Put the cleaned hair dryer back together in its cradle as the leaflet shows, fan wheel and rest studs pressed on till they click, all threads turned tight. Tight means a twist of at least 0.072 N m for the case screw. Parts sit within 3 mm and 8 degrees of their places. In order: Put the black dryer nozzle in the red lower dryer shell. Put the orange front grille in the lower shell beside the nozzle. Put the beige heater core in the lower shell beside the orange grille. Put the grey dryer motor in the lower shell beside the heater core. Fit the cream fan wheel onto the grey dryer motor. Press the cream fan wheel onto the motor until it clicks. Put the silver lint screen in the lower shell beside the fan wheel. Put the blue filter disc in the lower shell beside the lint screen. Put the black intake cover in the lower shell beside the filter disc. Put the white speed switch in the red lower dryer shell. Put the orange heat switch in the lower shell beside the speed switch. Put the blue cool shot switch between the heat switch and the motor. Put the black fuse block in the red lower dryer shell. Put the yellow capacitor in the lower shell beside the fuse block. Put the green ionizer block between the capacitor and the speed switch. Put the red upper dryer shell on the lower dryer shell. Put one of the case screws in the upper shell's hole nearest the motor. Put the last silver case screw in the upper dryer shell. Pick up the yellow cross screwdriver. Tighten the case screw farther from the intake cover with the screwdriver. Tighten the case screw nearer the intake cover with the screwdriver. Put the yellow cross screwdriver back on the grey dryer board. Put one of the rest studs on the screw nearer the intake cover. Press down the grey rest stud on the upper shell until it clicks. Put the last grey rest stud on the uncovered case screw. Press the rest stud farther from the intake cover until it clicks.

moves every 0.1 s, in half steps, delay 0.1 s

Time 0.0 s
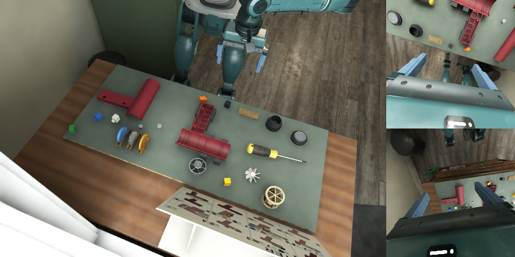C558 R468627464500600500596500471110e405585504 L538648398499600500404499529110e607605425

hold
B501502500
B504506498
B509512497
B513518495
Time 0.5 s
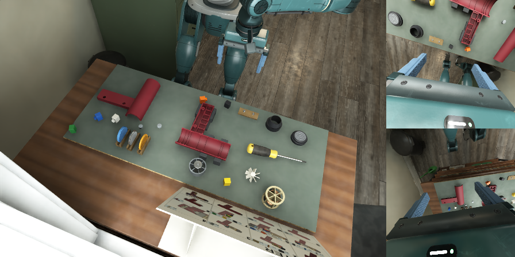C558 R469627463500600500596500471110e405585503 L538648397500600500404500529110e608605424

B517524494
B520528493
B523532492
B524534491
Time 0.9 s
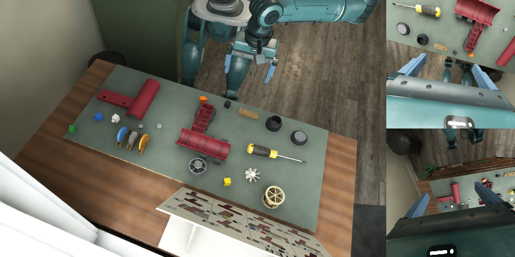C558 R476627454500600500595500469110e412585496 L544648386500600500405500531110e613605414

B526536491
B526536491
B526535491
B524533491
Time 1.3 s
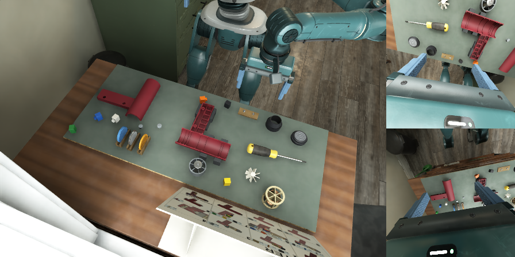C558 R485627441500600500594500466110e422585485 L552648371499600500406499533110e621605397

B521530492
B518527493
B516522494
B512516496
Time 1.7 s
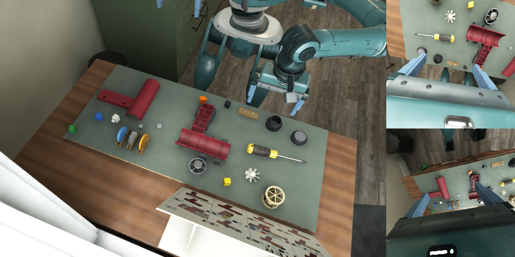C558 R493627430500600500593500464110e432585474 L558648359499600500407499536110e628605382

B507510497
hold
hold
hold
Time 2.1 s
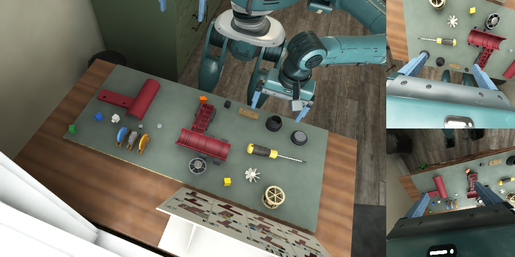C558 R495627427500600500593500463110e435585471 L559648355499600500407499536110e631605376

hold
hold
hold
hold
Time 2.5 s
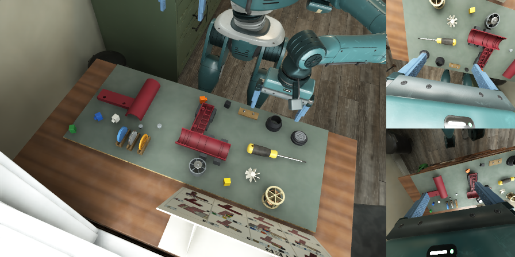C558 R494627427500600500593500463110e435585471 L559648355499600500407499536110e630605377

hold
R500510500e500510500 L500510500e500510500
R500524500e500524500 L500524500e500524500
R500540500e500538500 L500540500e500538500
R500550500e500546500 L500550500e500546500
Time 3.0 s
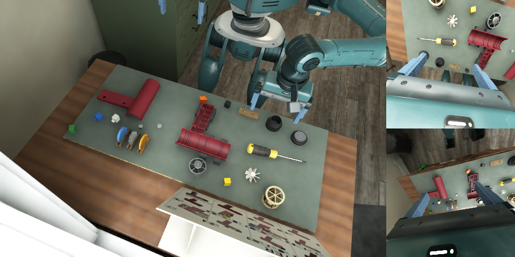C558 R495630427500600500593500463110e435587471 L559652355499600500407499536110e630608377

R500556500e498550499 L500556500e502550500
R500544500e500542500 L500544500e500542500
R500538500e500540500 L500538500e500540500
R500538500e500540500 L500538500e500540500
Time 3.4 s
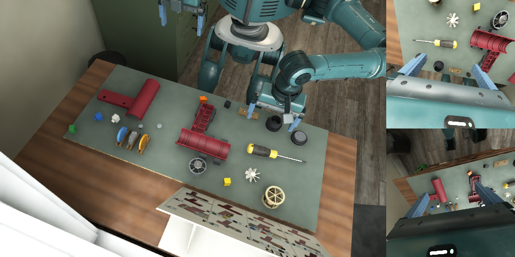C558 R494641427500600500593500463110e434597471 L559662355499600500407499536110e631617377

R500540500e500540500 L500540500e500540500
R500530500e502536501 L500530500e500536500
R500514500e502522501 L500514500e498522500
hold
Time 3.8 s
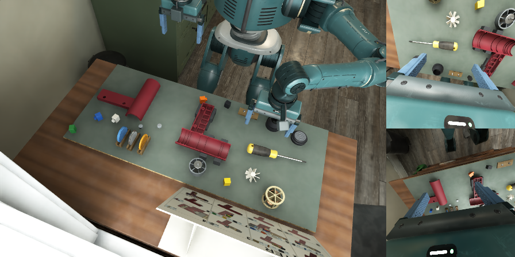C558 R494648427500600500593500463110e434605471 L559670355499600500407499536110e631626377

hold
hold
hold
L509510512500506500461
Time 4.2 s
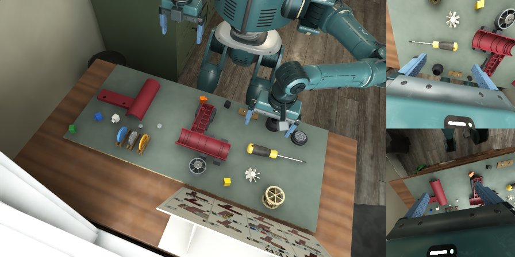C558 R494648427500600500593500463110e435606471 L559669355499600500407499536110e630626377

L519518526500512500500
L534532543500520500500
L544542559500528500500
L556552574500534500500
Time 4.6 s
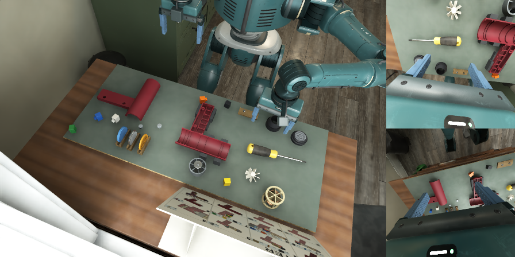C558 R494648427500600500593500463110e435606471 L564674362499600500411500546087e636628378

L563558583500538500500
L560556580500536500500
L551552570502532500500
L532546544502520500500
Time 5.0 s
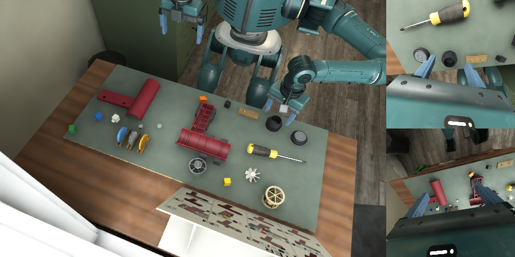C558 R495648427500600500593500463110e435606471 L577686378499600499426500568071e650634385

L515538519502510500500
L503524505
hold
hold
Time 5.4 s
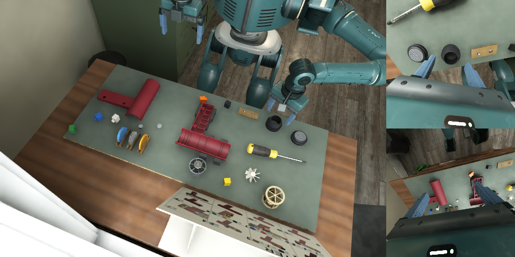C558 R494648427500600500593500463110e435606471 L580693382499600500431499573071e655637388

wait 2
L500516500
L498534500498500499500e495506497
L498548500
L500550500
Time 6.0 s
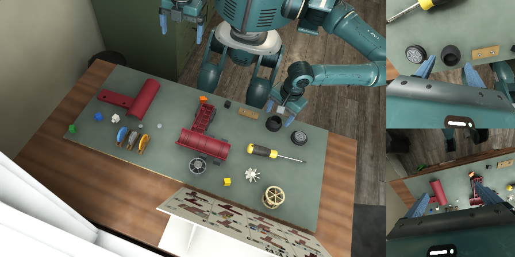C558 R495648427500600500593500463110e435606471 L580696382500600500431500573071e655638387

L500548500
L500540500
L500524500
hold
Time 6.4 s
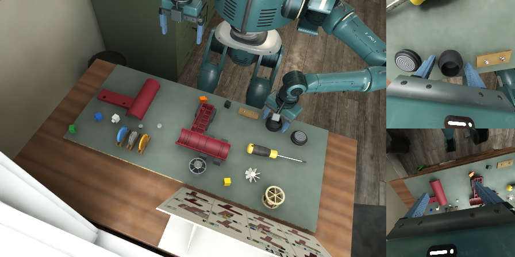C558 R495648427500600500593500463110e435606471 L579706382500600500431500573071e654642387

hold
hold
L500498500500500500482
hold
hold
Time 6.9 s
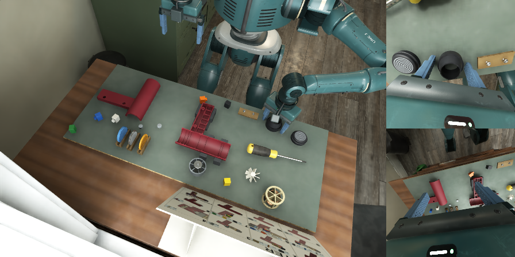C558 R494648427500600500593500463110e435606471 L580707382500600500431500573066e654642387

hold
hold
L500500500500500500496
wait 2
R503504487501508496463 L500484500
R508508473502516491500 L498466499500498502500
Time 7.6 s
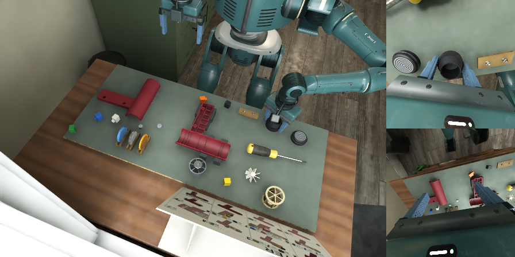C558 R495648427500600500593500463110e435606471 L580706382500600500431500573056e654642387

R513514453502528485500 L485442498500494506500
R519518435505538478500 L466430496500488515500
R522524416508550473500 L430436491501474529500
R525528403513556470500 L401454486504462540500
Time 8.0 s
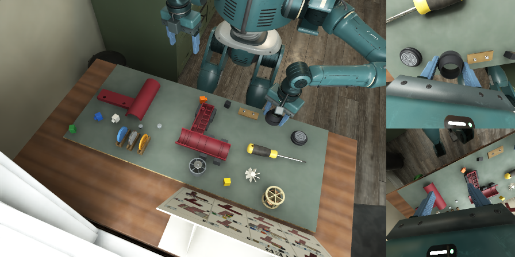C558 R498651415513599501581490443074e435608466 L575694382492600499427495568056e654639387

R527528396516560467500e518520448 L386464484506458548500e473504484
R529528396520560466500e522520447 L384466482508458549500
R529526394523560467500 L382464483513458550500
R525526397527556468500 L384464484515460552500
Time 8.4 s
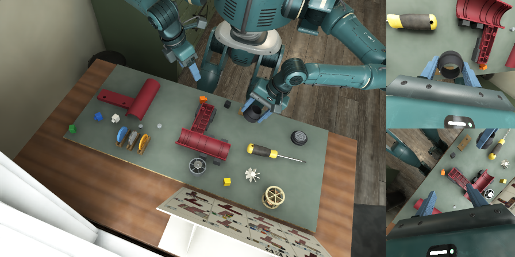C558 R503657394537593504546485412073e439613455 L551686379461592498416465542056e648639384

R522524410526548473500 L386464484519462551500
R520520425523542478500 L387464486522464552500
R515512447516530483500 L400466486522470546500
R511508462511518487500 L414470487521476540500
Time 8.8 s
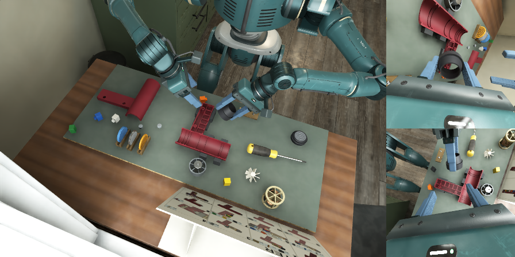C558 R507662376554584504512497401073e446619443 L527678376432573496427432513056e641645381

R505504480506508492500 L437478489516482531500
L459486494511488520500
L481494497505494511500
L492498500
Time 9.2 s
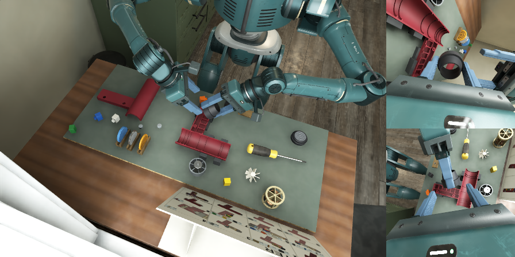C558 R508663372558581505507501400073e448622440 L515674374419559495441419496056e634651380

hold
hold
hold
R506508500
R513518501500500502500
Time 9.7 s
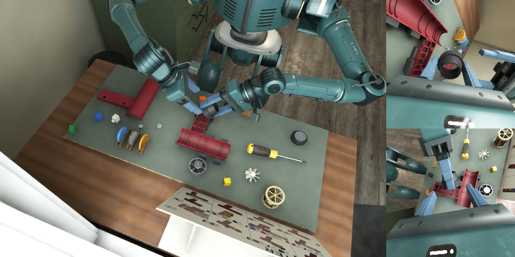C558 R508663372558581504507500400073e448621440 L515674374419558494442419496056e634652380

R519528501
R523532500
R525534502499500502500
R523532502
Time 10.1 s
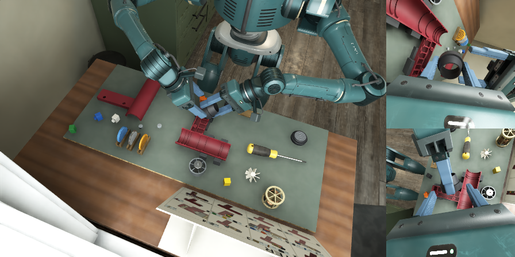C558 R513669373557582505507501400073e449623439 L515674374419558494442419496056e634652380

R519528501
R515524500
R508514500
hold
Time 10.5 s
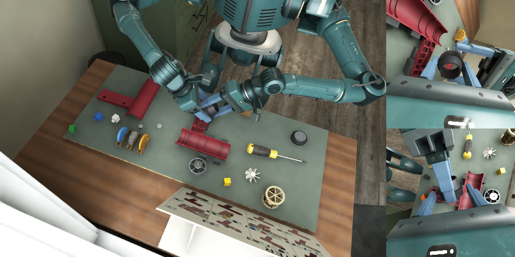C558 R516675373557582504507500400073e450626437 L515674374419558494442419496056e634652380

hold
R500500500500500500480
hold
hold
hold
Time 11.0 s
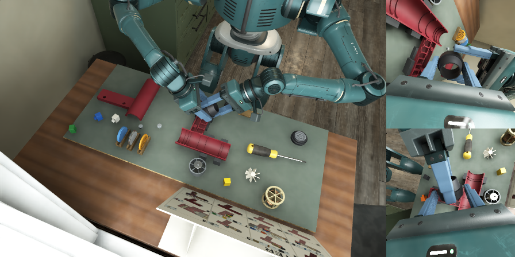C558 R516675373557582504507500400060e450626437 L515674374419558494442419496056e634652380

hold
hold
R500500500500500500496
hold
hold
L500500500500500500516
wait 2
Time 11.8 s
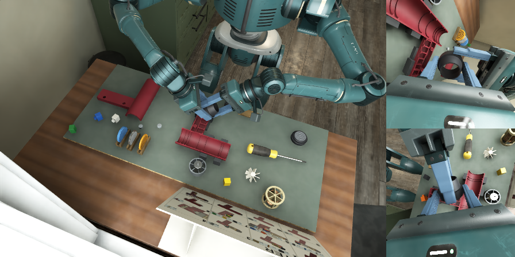C558 R516675373557582504507500400056e450626437 L515674374419558494442419496061e634652380

hold
hold
hold
L515490500
L533478502
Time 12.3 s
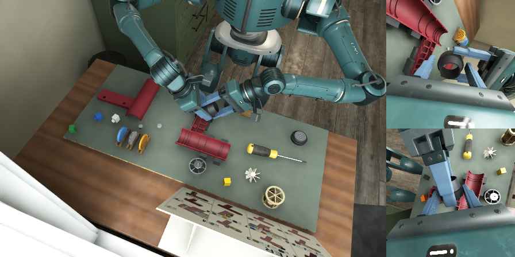C558 R516675373557582504507500400056e450626437 L515674374419558494442419496072e634652380

L559466497500500494500
R502500500500502502500 L580466492502500485500e560454516
R506504492502504508500 L600482472502500468500
R514508482504508516500e529478476 L612506455504500451500
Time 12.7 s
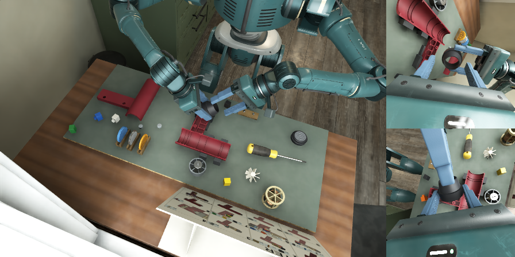C558 R516675373556583504507500400056e450626437 L526668373422562494438422496072e643646382

R525516467506516525500e550468462 L618520445506500441500
R534522454509524535500 L620522443507500438500
R540528445509528543500 L620520443505500439500
R542528440508532547500 L620518445505500439500
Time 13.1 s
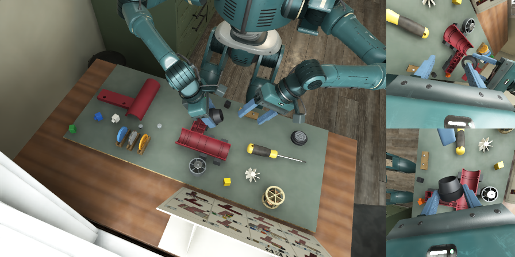C558 R521678366542591503495505400056e460620430 L550670363451587496413451494072e649637384

R544532439505534550500 L611516449504500443500
R541536442502532547500 L594514455504500451500
R530546457499524535500 L572510465503500462500
R518556475499514521500 L546506478502500475500
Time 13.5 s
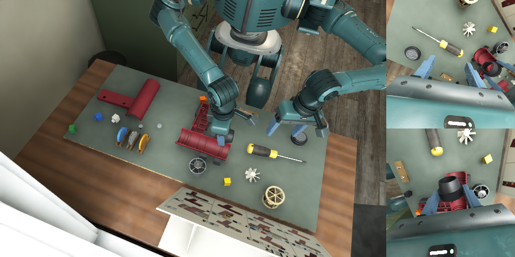C558 R529683355512599501473504404056e488618418 L571673353484599499401484494072e647633383

R506552490498506509500 L522502488501500487500
R501542498 L507502496
R500522500 L502500500500500498500
R500508500
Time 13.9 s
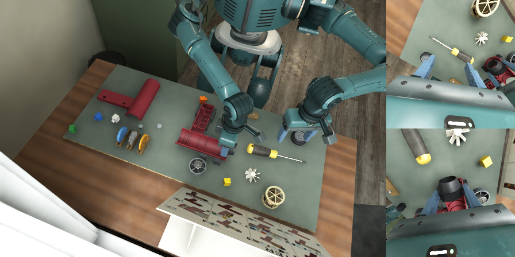C558 R532694350499600499464499407056e497625416 L579674349499600500400499494072e646632382

hold
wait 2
R498500499
R496502499
R496508499500500502500
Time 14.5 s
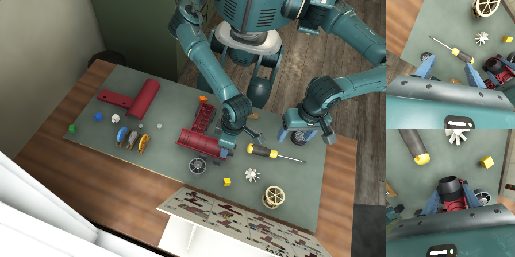C558 R532695350499600499464499407056e497625415 L579674349500600500400500494072e646632382

R498516499
R500522500
R500520500
R502512500
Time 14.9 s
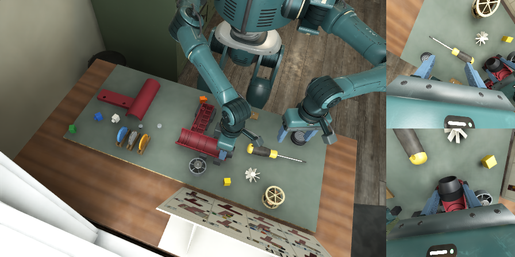C558 R531699350498600500464499407056e498627415 L579674349500600500400500494072e646632382

hold
hold
hold
R500500500500500500512
hold
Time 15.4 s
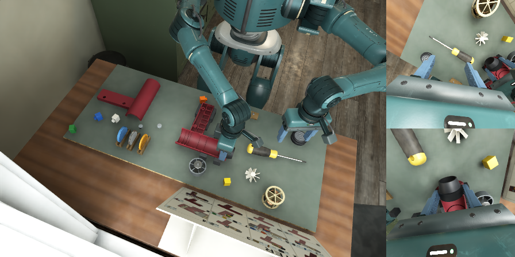C558 R532699350498600499464499407056e498628415 L579674349500600500400500494072e646632382

hold
hold
hold
hold
R500484500 L494506485500496500500
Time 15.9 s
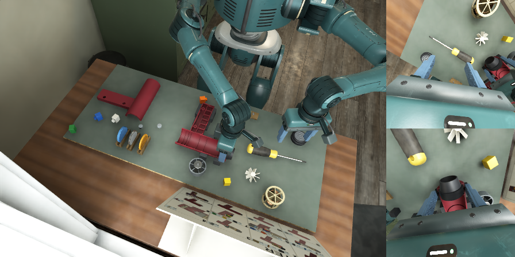C558 R532699350498600499464499407068e498628415 L579674349500600500400500494072e646632382

R496466501 L489512464498492500500
R476448502 L478518439498486499500
R450444507500500500503 L471524419498480499500
R416458509 L464530400496474499500e422500470
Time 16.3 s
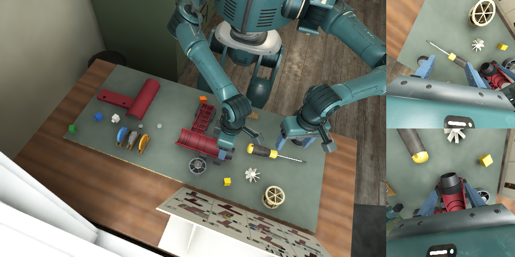C558 R530693350498600499464499407068e496624416 L577676342500600499401500488072e641632380

R391480511 L462532390496472499500
R380492514 L463530396494474500500
R382494514 L467530409494478500500
R380490514e430490532 L480532439496486499500
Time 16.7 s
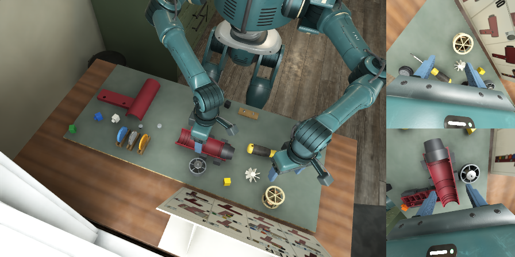C558 R509687353498600499464499407071e479618420 L569683320501600497405500470072e622633375

R378490515500500500500e435490535 L491534471498494500500
R378490515e441494534 L499526490498498500500
R380490514 L499508496
R386494513
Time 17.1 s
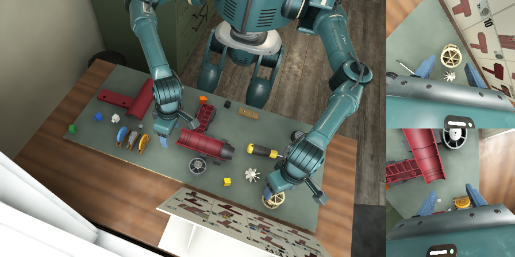C558 R483685356498600499464499407071e465616428 L566689312501600496407500463072e611636374

R402498511
R436510506
R468524504
R492522500
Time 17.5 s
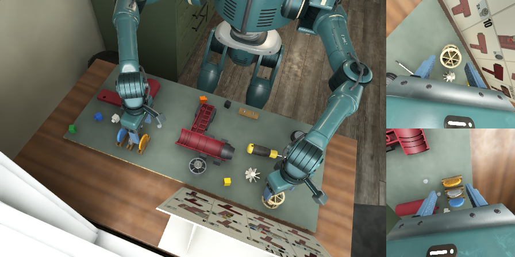C558 R463685358499600500464499407071e457618433 L566689312501600496407499463072e611636374

hold
R500500500
hold
hold
hold
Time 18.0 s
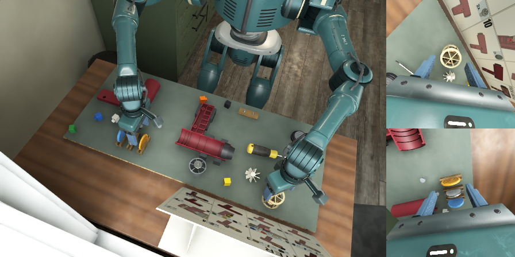C558 R462688358498600500464499407071e457619433 L566689312501600496407499463072e611636374

R500514498
R500530498
R502544500
R502546500
R500544500
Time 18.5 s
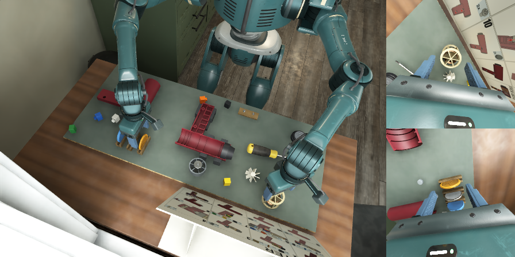C558 R462693358498600500464499407071e457622432 L566689312501600496407499463072e611636374

R500534500
R500520500
hold
hold
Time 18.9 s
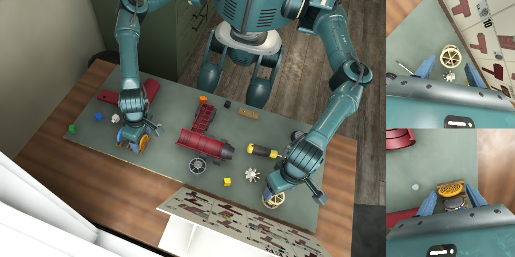C558 R462700358498600500464499407071e457626431 L566689312501600496407499463072e611636374

hold
R500500500500502500482
hold
hold
hold
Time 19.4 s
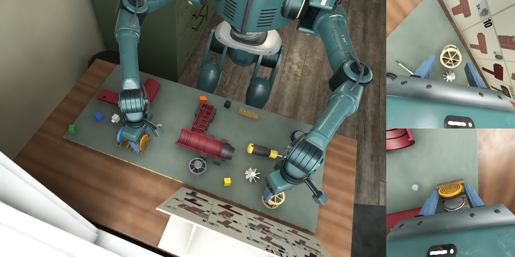C558 R462700358498600500463499407058e457626431 L566689312501600496407499463072e611636374

hold
hold
R500486500500500500496
R504470499
R520452499
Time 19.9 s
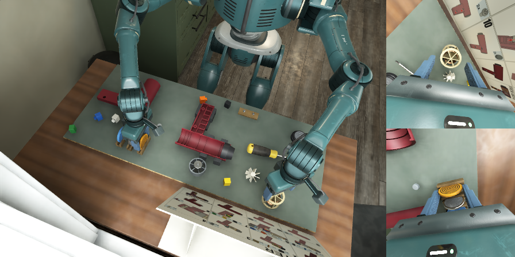C558 R462699358498600500463499407056e457626431 L566689312501600496407499463072e611636374

R540444496
R573456494e526466487
R600474489e540474477
R612484488e547482474
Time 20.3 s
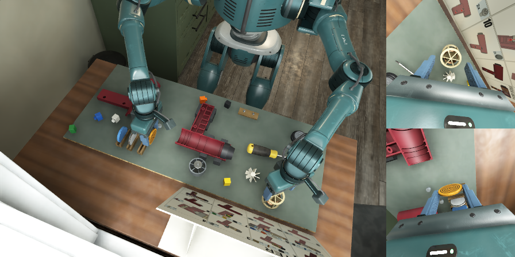C558 R473689357498600499463499407056e459619430 L566689312501600496407499463072e611636374

R615484489
R613482490
R613482490
R613484490
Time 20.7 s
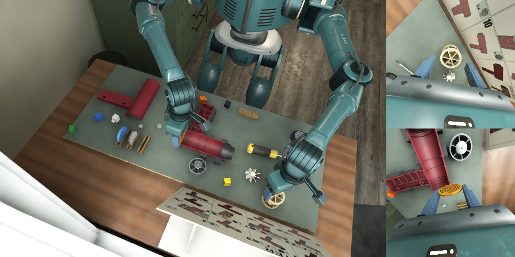C558 R497686354498600499463499407056e470616425 L566689312501600496407499463072e611636374

R612486488
R607496489
R593510491
R561530495
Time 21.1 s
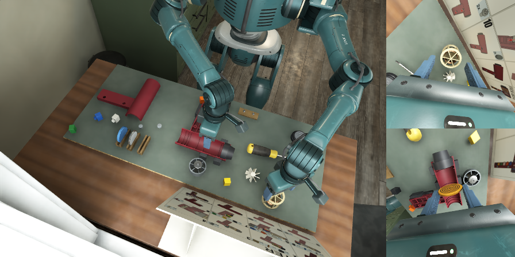C558 R521684352498600499463499407056e485616419 L566689312501600496407499463072e611636374

R528548497
R506550499
R502540500
R500520500 L500500500
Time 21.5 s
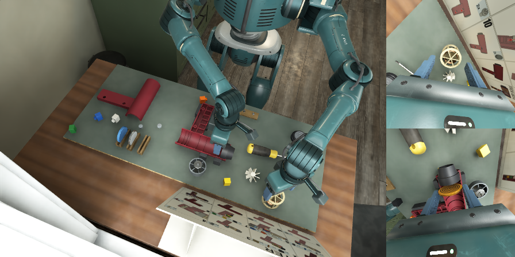C558 R526693351498600499463499407056e492622417 L566689312501600496407499463072e611636374

hold
hold
hold
hold
R501500498498500492500
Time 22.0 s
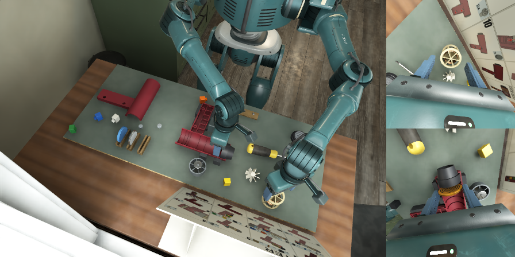C558 R526694351498600499463498407056e492623416 L566689312501600496407499463072e611636374

R503502497495500487500
R502510500
R500518500499500496500e496504501
R500522500
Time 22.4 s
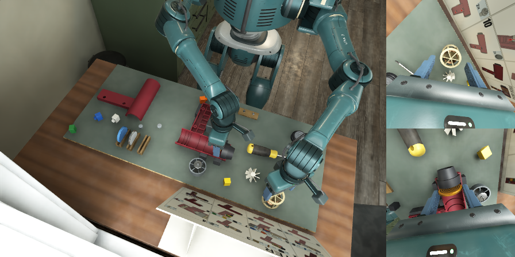C558 R527695351504600497463498407056e488624417 L566689312501600496407499463072e611636374

R502520500
R500514500
hold
hold
